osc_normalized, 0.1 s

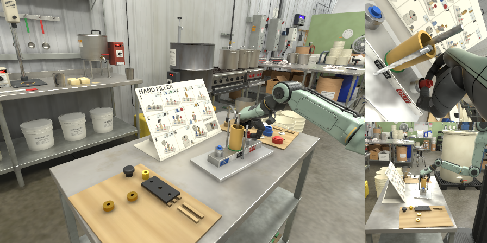R 551 -116 76, 8 -33 -94, 98 17 2, 7, tips 23 37 129, 25 71 130, 8 54 76, -13 52 67. Base. Camera 121 613 437, 71 -60 -36, -64 -77 3

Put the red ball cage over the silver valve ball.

[0.000, 0.000, -0.002, 0.000, 0.000, 0.000, 1.00, -0.001, -0.010, 0.002, -0.002, 0.011, 0.001, 0.000, 0.000, 0.000, 0.000, 0.000, 0.000, 0.000, 0.000, 0.000]
